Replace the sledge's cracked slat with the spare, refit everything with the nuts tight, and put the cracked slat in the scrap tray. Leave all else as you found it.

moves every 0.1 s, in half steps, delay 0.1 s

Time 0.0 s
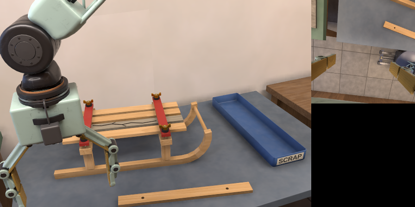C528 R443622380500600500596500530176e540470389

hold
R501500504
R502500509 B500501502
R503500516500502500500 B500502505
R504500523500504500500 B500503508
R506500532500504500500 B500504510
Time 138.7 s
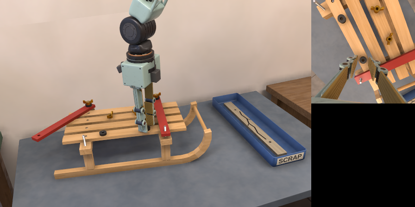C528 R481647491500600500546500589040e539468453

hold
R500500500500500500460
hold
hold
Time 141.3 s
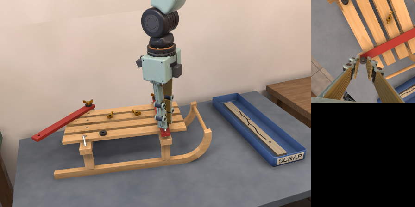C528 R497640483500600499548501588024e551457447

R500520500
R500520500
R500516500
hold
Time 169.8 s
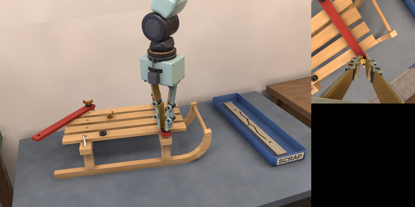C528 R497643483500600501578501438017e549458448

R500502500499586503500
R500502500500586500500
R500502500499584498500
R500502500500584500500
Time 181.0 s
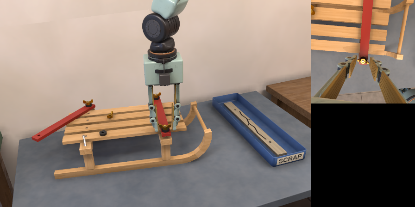C528 R498643483499600501599501514048e549458448

R500500500502416499500
R500500500502420499468
R500500500500446500500
R500500500500474500500
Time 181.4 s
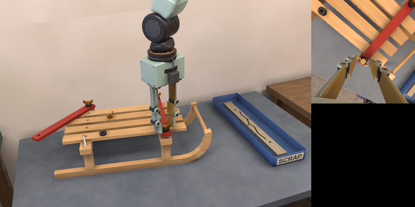C528 R497643483499600501573500568048e549458448

hold
R500500500500504500500
R500500500500530500500
R500500500500556500497
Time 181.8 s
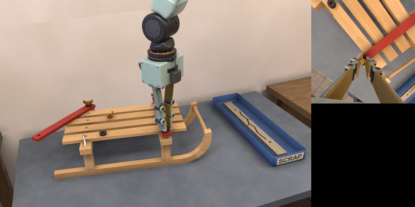C528 R497643483499600501566500576017e549458448

R500500500500570500500
R500500500498572501500
R500500500498572501496
R500500500500568500508
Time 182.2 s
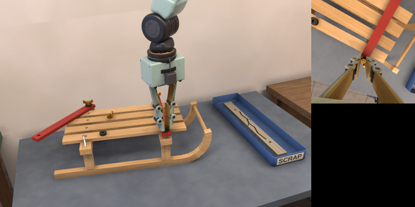C528 R497643483500600501592500540017e549458448

R500500500500544500500
hold
hold
hold
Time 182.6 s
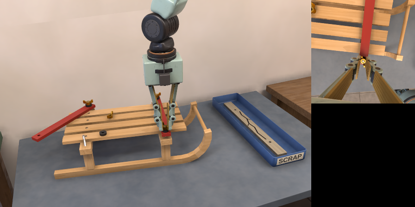C528 R497643483499600500600500509017e549458448

hold
R500500500500524500500
R500500500500546500500
R500500500500556500500
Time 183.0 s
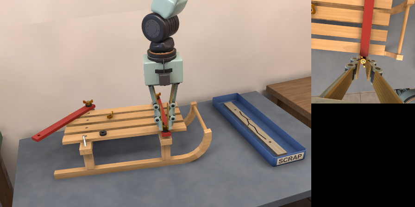C528 R497643483500600501600500504017e549458448

R500500500500552500500
R500500500501534502500
hold
hold
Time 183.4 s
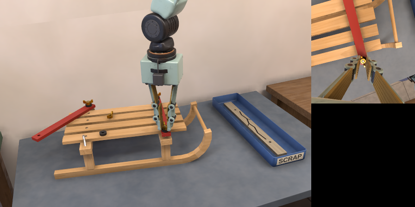C528 R497643483500600501596501473019e549458448

R500500500500506500528
hold
hold
hold
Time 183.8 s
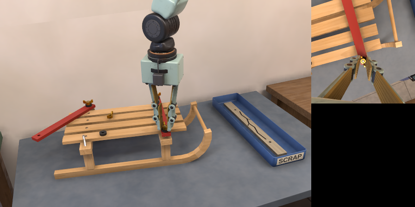C528 R497643483499600501596501471027e549458448

hold
hold
hold
hold
R500480500
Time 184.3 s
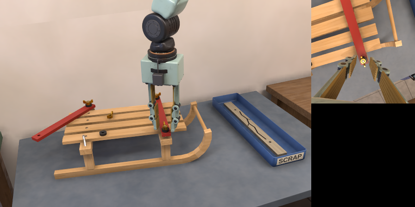C528 R497643483499600501595501470048e549458448

R498462501
R485458501
R465472504499502498500
R434484507499506498500
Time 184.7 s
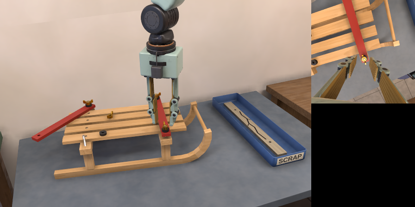C528 R496637484499600501595501470048e553455446

R411490508500508500500
R397496509500508500500
R393498510500508500500
R391500511501508502500
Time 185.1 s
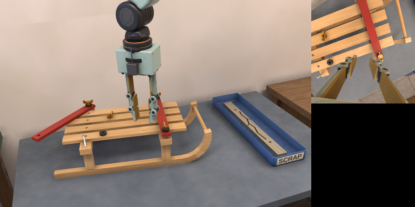C528 R477635485501600500593499464048e545460445

R393500510500508504500
R393502510500508504500
R393502512501508504500
R393502510501508504500
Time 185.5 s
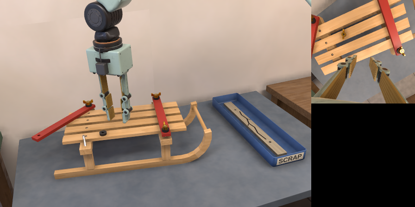C528 R455634487502600500591498459048e533470446

R393500510502508506500
R392502513502508506500
R392500513502508506500
R391502511500508504500
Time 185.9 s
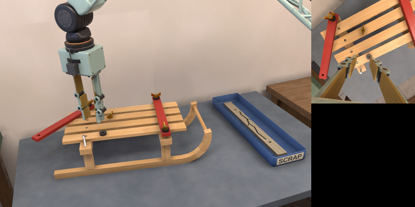C528 R432634490502600500588499453048e520481447

R393502510500508504500
R393502512502508506500
R393504512502508506500
R397504509502508506500
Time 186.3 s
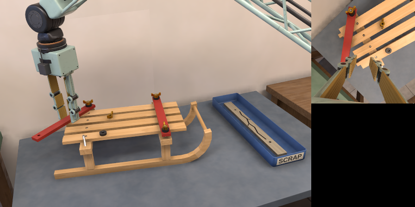C528 R410634492502600500585498448048e508497448

R405510510501508504500
R426510508501506504500
R447514507502504506500
R474510503
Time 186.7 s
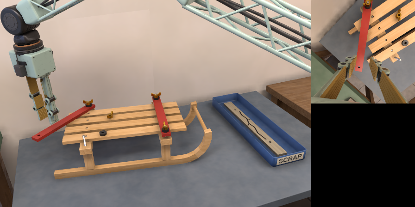C528 R393635493502600500583498444048e497516450

hold
R499498503
hold
R500504500
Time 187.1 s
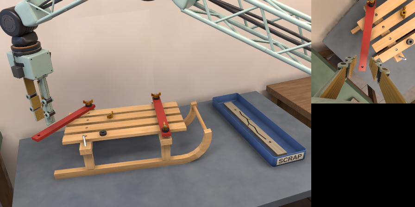C528 R391636494500600501583500444048e495519450

R502520499
R502536499498500501500
R500546500
R500542500
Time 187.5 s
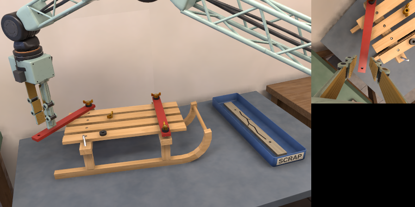C528 R391641494500600500582500443048e495519450

R499534498
R500524500
R500512500
hold
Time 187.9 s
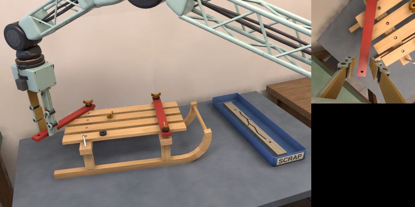C528 R391648494500600500583500444048e494523451

hold
R500500500500500500460
R500500500500500500460
R500500500500500500460
hold
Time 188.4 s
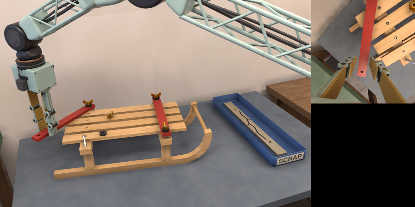C528 R391648493499600500583500443047e494523451

R500500500500500500464
hold
hold
hold
R511490496495492504500
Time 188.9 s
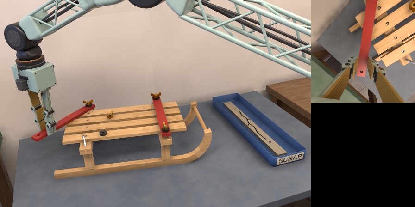C528 R391648493499600500583500444031e494523451

R526480488489484506500
R542472482486474507500
R552474480487470505500
R560476478488466502500
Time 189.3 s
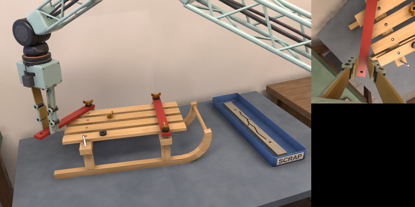C528 R395645491495600494588501452031e499514452

R563480481491464499500
R565486486494464496500
R566490488496462495500
R567494492498462494500
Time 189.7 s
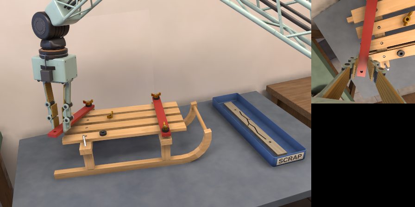C528 R408641487494599486597503476031e507502453

R564498495500464494500
R557500498502468495500
R548500501502474495500
R536498504500482496500
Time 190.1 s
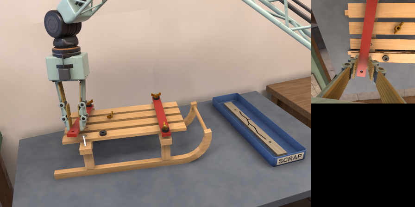C528 R421641486498599485600502502031e512495453

R523498504500488496500
R511498502501494497500
hold
hold
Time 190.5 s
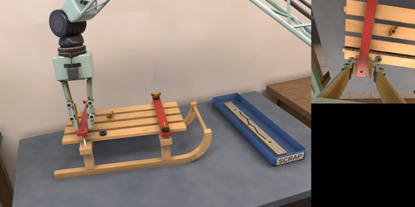C528 R426640486501599484599501512031e514493454

hold
hold
R503500501
hold
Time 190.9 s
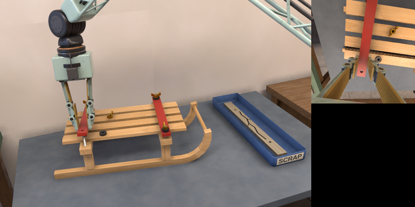C528 R426640486501599485599500512031e513493454

R502504499504500500500
R500508500506500500500
R499510498509500501500
R499514498509500501500
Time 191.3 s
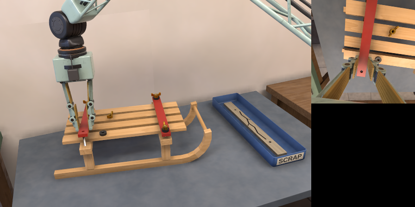C528 R427641486501599487599500512031e514492453

R501520497513500501500
R500526496516500503500
R500522496515500501500
R501520497513500501500
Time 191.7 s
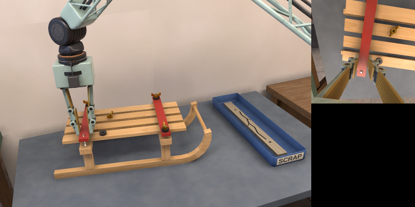C528 R427645485500600495599501512031e513491449

hold
hold
R500502500
hold
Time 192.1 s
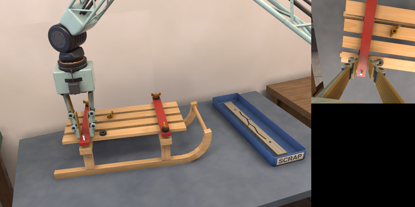C528 R427648485499600501599501512031e512490446

R500502500500500500517
hold
hold
hold
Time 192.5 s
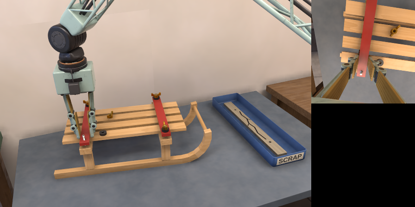C528 R427648485499600501599501512039e512490446

hold
hold
R499476498500494500492
R500454500500482500500
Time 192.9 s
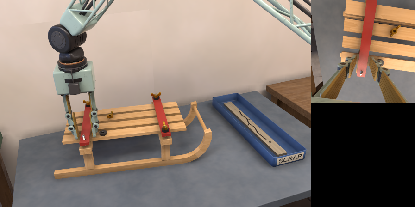C528 R427648485499600501599501512048e512490446

R506448500500458500500
R513464501499434498500
R522480502499420498500
R529484504499416498500
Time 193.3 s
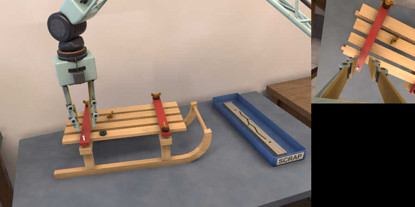C528 R429639485499600501589501546040e516485445

R534490506499418498500
R534496506499418498500
R534502506499418498500
R534502504501418497500
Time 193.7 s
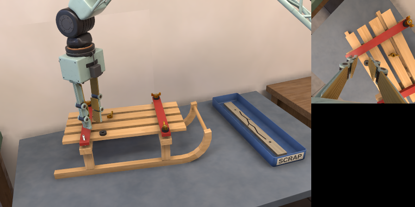C528 R436637486499600500546500589040e520481446

R531506503501422497500
R527512503499428498500
R516512503499454498500
hold
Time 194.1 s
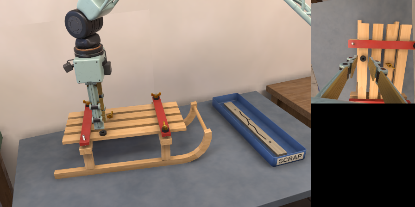C528 R442639487500600500494500600040e523479446

hold
hold
R500522500
R500542500500500500500
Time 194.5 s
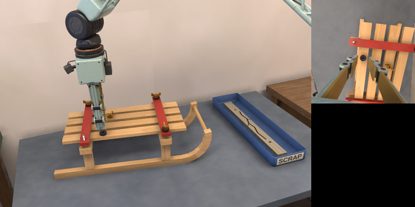C528 R442639487500600500491500600040e523479447

R501548502
R500532500
R502514499
hold
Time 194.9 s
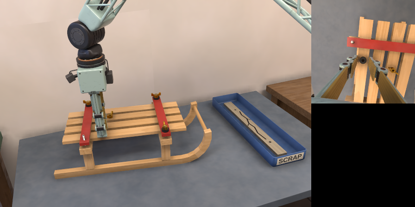C528 R442648487500600500491500600040e520483448

hold
R500500500500500500460
hold
hold
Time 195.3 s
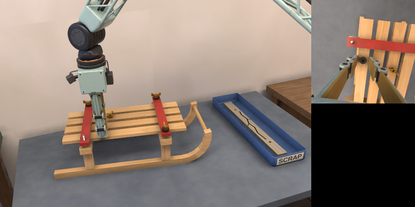C528 R442648487500600500491500600040e519483448

hold
hold
hold
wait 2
R500480500500490500500
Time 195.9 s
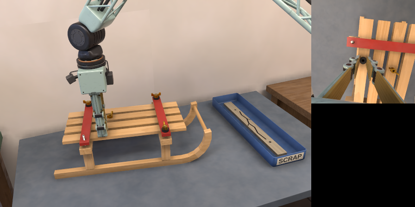C528 R442648487500600500491500600025e519483448

R497458497500478500500
R490448491500460500500
R481456484500446500500
R469468475499438498500
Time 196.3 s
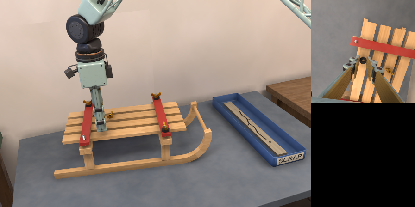C528 R441641486500600500476500597025e522480447

R462480467499438498500
R454496464500436500500
R454504464500434500500
R463508469499442503500
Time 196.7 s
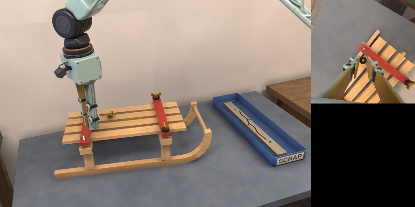C528 R434637480501600500435501576025e519481442

R475512478499456503500
R487510488499476503500
R494504496
hold
